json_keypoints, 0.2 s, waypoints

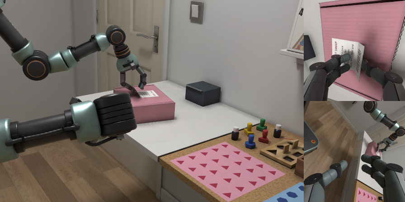R 427 -276 208, -6 89 -45, 48 42 77, 27, tips 0 -23 145, 12 21 147, -12 22 147. L 630 274 111, 38 4 -92, -92 -12 -38, 17, tips 0 19 145, 12 -16 146, -12 -16 146. Base. Camera 367 -1067 561, 22 91 -35, 97 -23 3
{"right": {"points": [434.5, -382.8, 262.5, 415.9, -286.0, 190.1, 438.7, -266.1, 226.3], "thumb": [0.0, -22.6, 145.5], "index": [11.5, 21.4, 146.7], "middle": [-11.5, 22.0, 146.9]}, "left": {"points": [584.5, 268.2, 221.9, 613.1, 271.2, 103.9, 647.3, 275.9, 118.2], "thumb": [0.0, 18.7, 144.9], "index": [11.5, -15.6, 146.4], "middle": [-11.5, -15.9, 146.4]}, "base": [0.0, 0.0, 0.000]}

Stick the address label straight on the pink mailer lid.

{"right": {"points": [434.2, -383.1, 262.5, 415.4, -286.3, 190.1, 438.4, -266.3, 226.3], "thumb": [0.0, -23.0, 145.3], "index": [11.5, 21.1, 146.8], "middle": [-11.5, 22.2, 146.4]}, "left": {"points": [617.4, 272.0, 227.1, 609.7, 271.2, 104.7, 659.2, 277.8, 112.0], "thumb": [0.0, 28.7, 144.9], "index": [11.5, -19.1, 146.7], "middle": [-11.5, -20.0, 146.7]}, "base": [-0.2, 0.0, 0.000]}
